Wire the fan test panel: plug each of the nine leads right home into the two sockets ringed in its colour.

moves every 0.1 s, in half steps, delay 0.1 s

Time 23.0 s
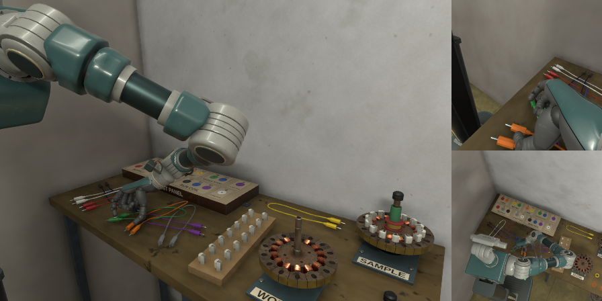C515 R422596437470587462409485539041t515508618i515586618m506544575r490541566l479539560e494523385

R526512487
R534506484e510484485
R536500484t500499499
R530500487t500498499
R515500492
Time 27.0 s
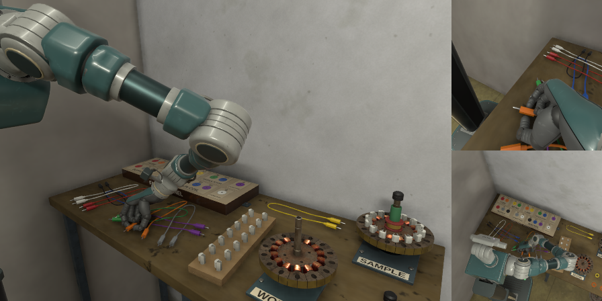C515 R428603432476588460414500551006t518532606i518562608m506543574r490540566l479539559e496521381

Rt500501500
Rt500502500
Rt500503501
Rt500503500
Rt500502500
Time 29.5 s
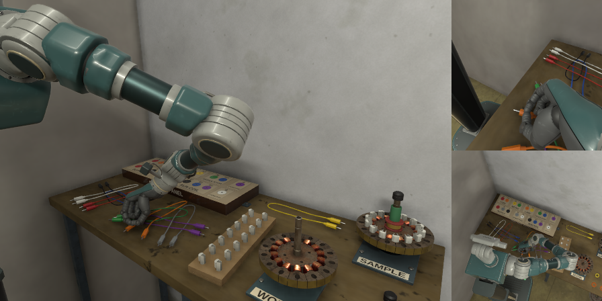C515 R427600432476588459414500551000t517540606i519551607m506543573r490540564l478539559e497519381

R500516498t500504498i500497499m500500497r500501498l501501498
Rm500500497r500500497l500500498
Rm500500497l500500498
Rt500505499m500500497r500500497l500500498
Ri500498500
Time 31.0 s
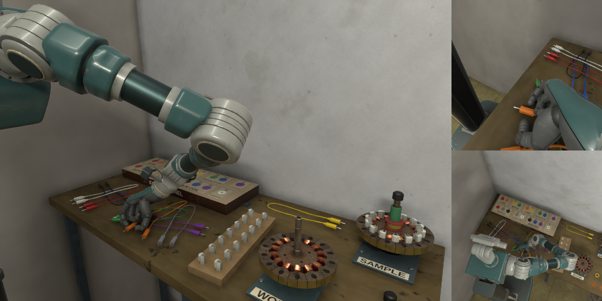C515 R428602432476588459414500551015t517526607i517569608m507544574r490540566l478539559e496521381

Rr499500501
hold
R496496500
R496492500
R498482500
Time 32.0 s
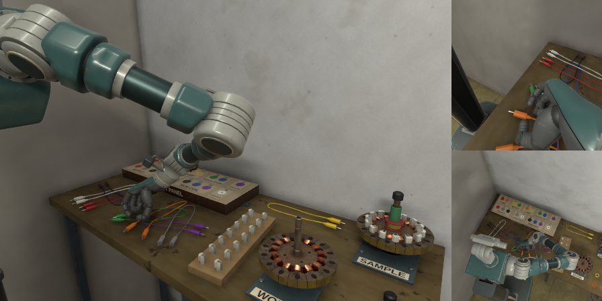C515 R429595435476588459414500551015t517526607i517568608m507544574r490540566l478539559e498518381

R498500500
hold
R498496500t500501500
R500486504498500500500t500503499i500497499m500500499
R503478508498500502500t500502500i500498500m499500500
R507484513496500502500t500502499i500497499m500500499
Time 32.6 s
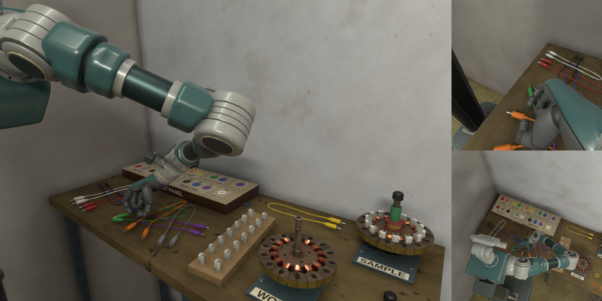C515 R430592436475588458414500551012t517528606i517566608m506543574r490540566l478539559e498517382

R506494515496500502500t500499500i500499500m500500501
R501500510t501500500i500500499
Ri500501500
hold
hold
R493508491502498500500
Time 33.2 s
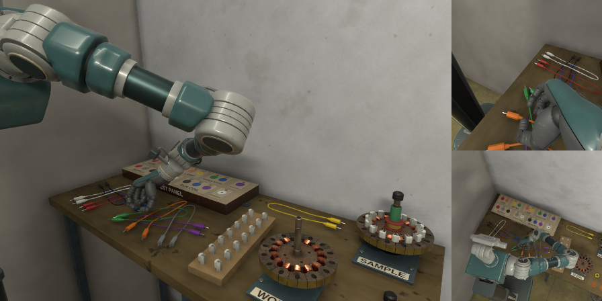C515 R431591438475587457414500551012t518528606i517566607m506543575r490540566l478539559e498517383

R488518483502494498500t499500500
R481528472502492498500
R477534469504492498500
R483534476
R489528487502498498500e496506502
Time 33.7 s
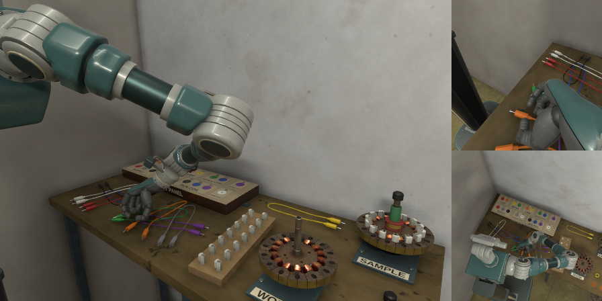C515 R427598433478588458411500546012t517528606i517566607m506543575r490540566l478539559e496520382

R496520496
R498516500
R498512500
R498508500
Rr501501500
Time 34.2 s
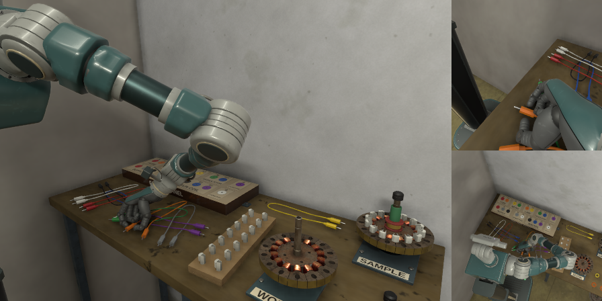C515 R427603432478588458411500546012t517528606i517566607m506543574r490540566l478539559e495521383

Rm499500500
hold
R498504498r500500501
hold
Rm501500500
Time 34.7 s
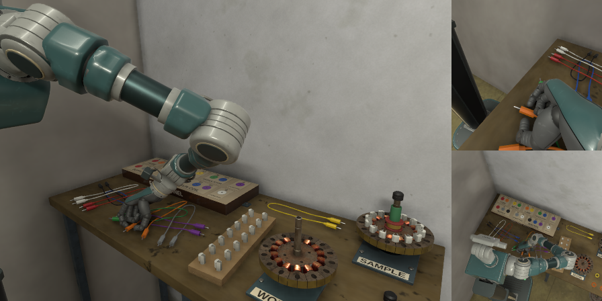C515 R427603432478588458411500546012t517528606i518566607m506543574r490540566l478539559e495521383

Rt500503500i500497500
R498504500t500505500i500495500
hold
Ri501495500
R498502500i501495500
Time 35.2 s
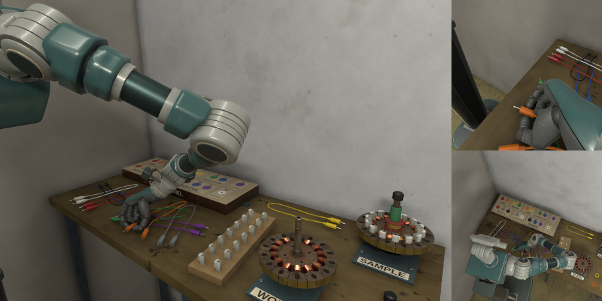C515 R427603432478588459411500546005t518532606i518562608m507543574r490540566l478539559e495521383

hold
Rt500502500i500495500
Rt500499500i500499500
Rt500502499i500497498m500500499r500501498l501500499
Rt501504499i501496498m500500497r500500497l501500497
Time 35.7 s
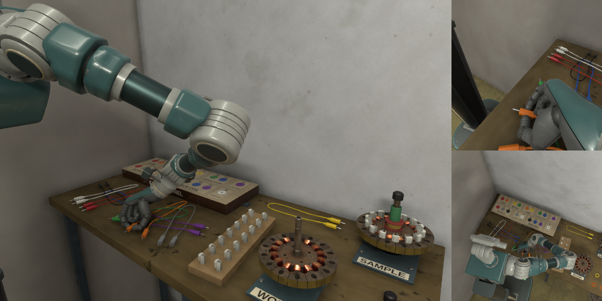C515 R427603432478588459411500546003t518533606i518558608m507543574r490540566l478539559e495522383

hold
R500502500m500500497r500500497
Rt500504498m500500497r500500497l500500498
Ri500496498m500500497l500500498
R498496498m500500497r500500497l500500498
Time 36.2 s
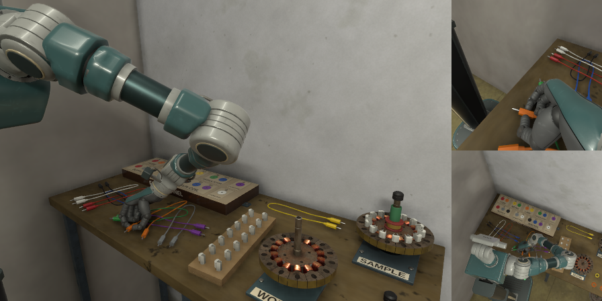C515 R427603432479588458411500546001t518534606i519557608m507543569r490540562l479539556e495522383

R498488498m500500497l500501498
R498482500t500503499i501496499r500501498
R498480500t500502499i501497499m500501499
R498478500m500501501
R498476500r500501501l500500501
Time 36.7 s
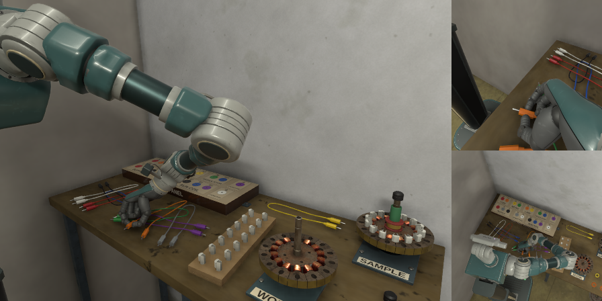C515 R427599432478588458411500546002t518534606i519557608m507544566r490541559l479540553e496520382

R498474500
R496476500
R496486498
hold
R498500500
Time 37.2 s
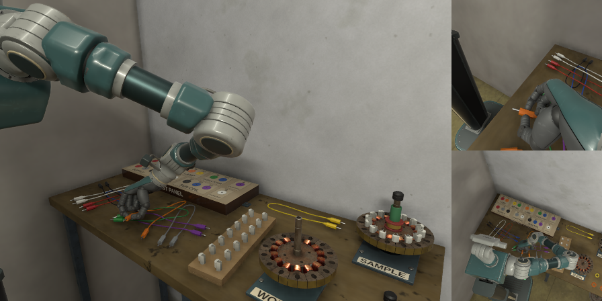C515 R427594432478588458411500546002t518534606i519557608m507544567r490542560l478540554e498518381

hold
hold
hold
R498480500t500504498i500495497
R498456500m500500499r499500498l500500499
R500428502504500500500t500505498m500500497l500501498
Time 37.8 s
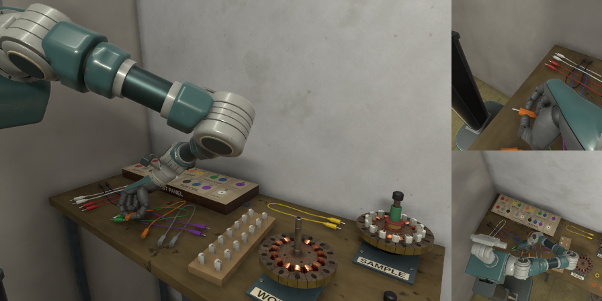C515 R427591432478588458411500546002t518534606i518557608m507544567r490542560l478540554e498516381

R502408504508498501500i501495498r500501497e520454482
R509398511518496502500m500500497r500501498l500501498
R514396518528496503500t500506498i501494498r500501498
R518396522534496504500t500507497i501493497
R519396524536496504500t501508496i502492496
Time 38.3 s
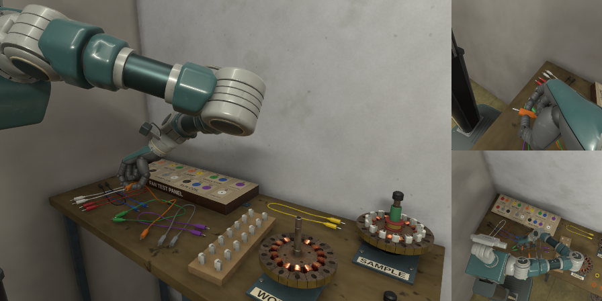C515 R430566436478594473410491543002t517534606i518557608m507544563r490543556l478542552e503503372

R519400524538496504500t502509495i502491495m500501500
R520402522538498502500t502510495i502490494
R520406520538500500500t501511494
R518410520538502498500
R518414520537502496500
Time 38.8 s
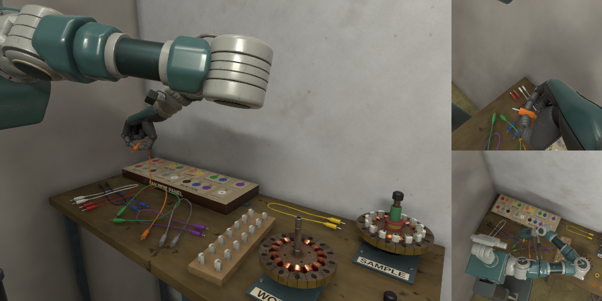C515 R436540443477597507409477535001t518534606i519556608m507545563r490543556l478542551e503491360

R516416518537502494500
R514416516537502494500
R511414513537502494500
R509412509537502492500
R506410505537502490500
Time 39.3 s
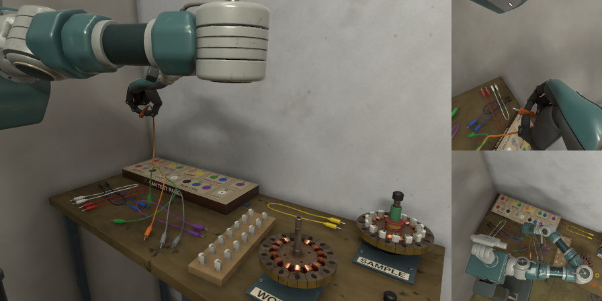C515 R441517448484590539408471528001t518534606i519556608m507545563r490543556l478542551e500482349

R502408502537500490500
R498408500537500490500
R498408498537498490500
R498408498537498492500
R498414500535498494500
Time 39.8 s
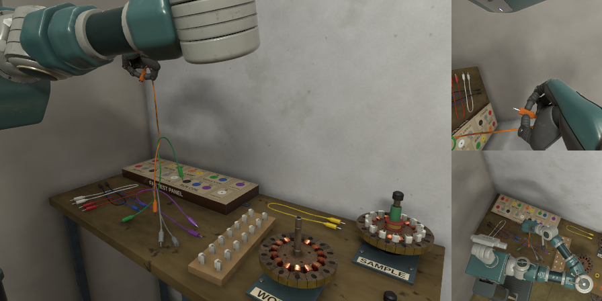C515 R443491449492573568406472518001t518534606i519556608m507545563r490543556l478542551e495476339

R496424504533498494500
R486452515526496499500
R477480526518494504500
R470504533511494505500
R468516537508492505500
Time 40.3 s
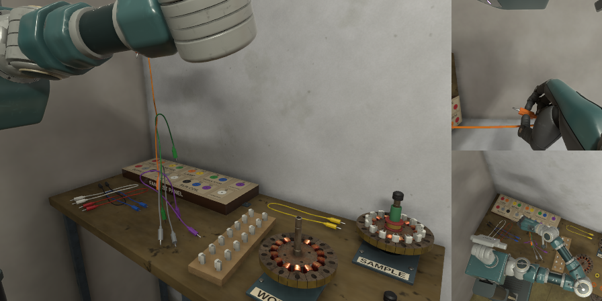C515 R440477453490555583405470508001t518534606i519556608m507545563r490543556l478542551e497477341

R466520534505492507500
R466520532505492507500t501509495i501491495
R466520530505492507500t501506497i500495497m500500499l500500499e519516542
R466520532505492507500t501505498i501496498e517514544
R468518533505494507500
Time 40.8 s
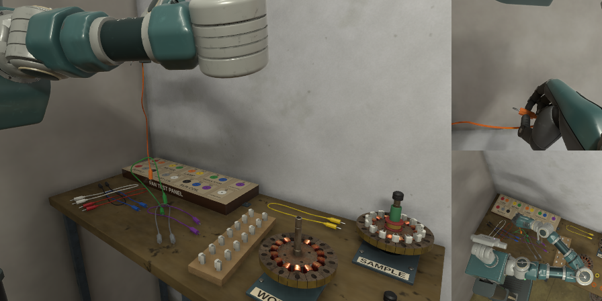C515 R432483462481550585407464500002t518534606i518557608m507545562r490543556l478542551e502482355

R468518533503494506500l501500500
R471518529504494504500
R473516523504494504500
R483506512
hold
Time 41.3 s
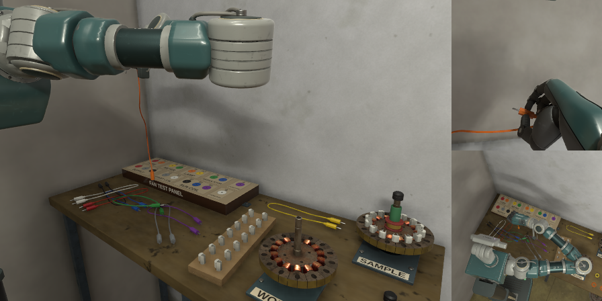C515 R426487470473546585409460493002t518534606i519557608m507545562r490543556l478542551e505487366

hold
hold
hold
hold
hold
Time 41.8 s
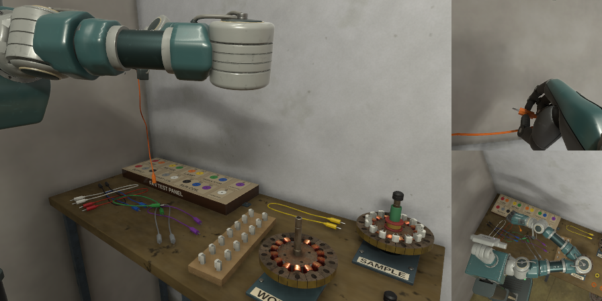C515 R426487470474546585409460493002t518534606i519557608m507545562r490543556l478542551e505487366

hold
hold
hold
hold
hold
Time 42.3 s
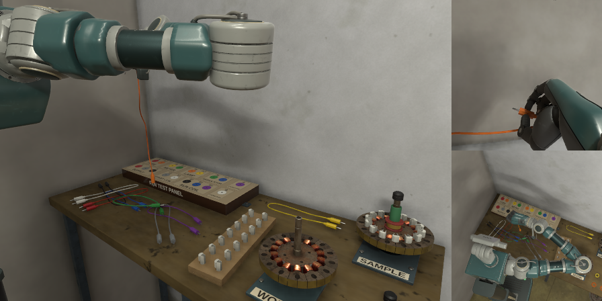C515 R426487470474546585409460493002t518534606i519557608m507545562r490543556l478542551e505487366

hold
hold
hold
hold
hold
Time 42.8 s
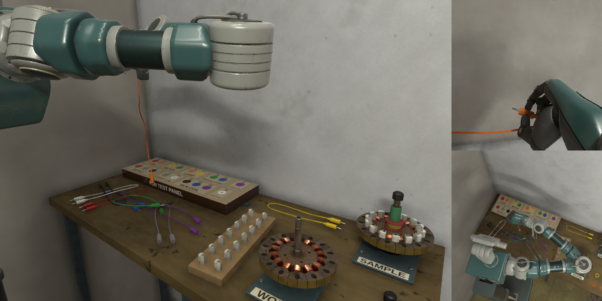C515 R426487470474546585409460493002t518534606i519557608m507545562r490543556l478542551e505487366

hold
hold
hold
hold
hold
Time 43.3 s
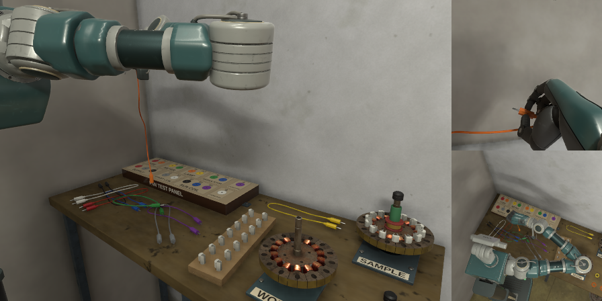C515 R426487470474546585409460493002t518534606i519557608m507545562r490543556l478542551e505487366

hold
R489514505
R485530512498502502500
R482542518496502502500
R482546520494502501500
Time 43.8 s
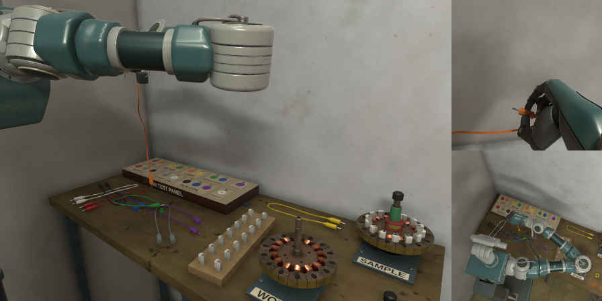C515 R424492472474546585409459494002t518534606i519557608m507545562r490543556l478542551e505489369

R480548518494502501500
R482548518496502502500
R487546527498504500500
R496542536500508500500e501504528
R511536549504514500500e501500528
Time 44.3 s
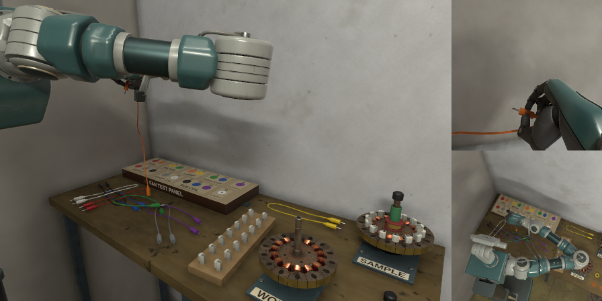C515 R422505478475549584409458498002t518534606i519557608m507545562r490543556l478542551e505493377

R523528561506520499500t501506497i500494497m500500501e500494532
R529524566508520499500t501505498i500495498e502476538
R527520563510520499500t501507497i501494497e503456543
R531526564508522497500t501505498i501495498e501452548
R533532562508522497500t500506497i501494497
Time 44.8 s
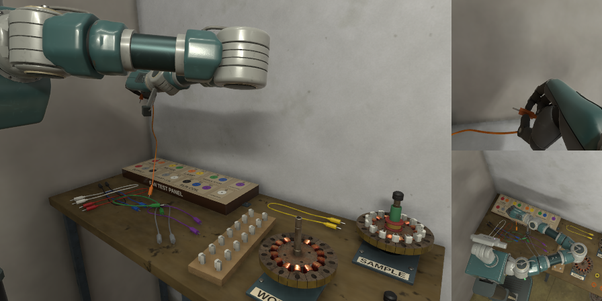C515 R430512495491543590410457511002t518534606i519557608m507545563r490543556l478542551e506485388

R537544561507524495500
R540558557503524492500
R542566553501522492500t501507497
R543570551499522492500i502492496
R541576547497524488500t501509496i502491495
